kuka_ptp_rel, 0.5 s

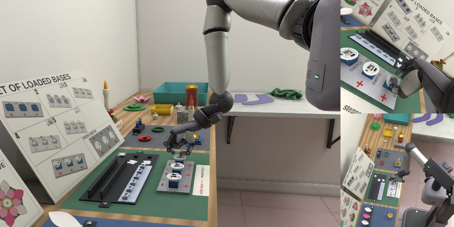R joints 120 32 -6 128 -30 51 2, 404 -197 37, 14 28 -95, 99 -9 12, 4, tips 14 27 90, 15 52 92, 6 36 60, -8 34 53. Torso joints 812. Base. Camera 304 532 353, 16 -96 -25, -99 -16 -1

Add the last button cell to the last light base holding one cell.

PTP_REL {A1 -0.38, A2 0.49, A3 -0.80, A4 2.17, A5 -0.33, A6 2.45, A7 -1.07}
GRIP(4.1)
SET_middle({middle_x 0.0, middle_y -0.1, middle_z 2.6})
SET_ring({ring_x 0.0, ring_y -0.2, ring_z 1.1})
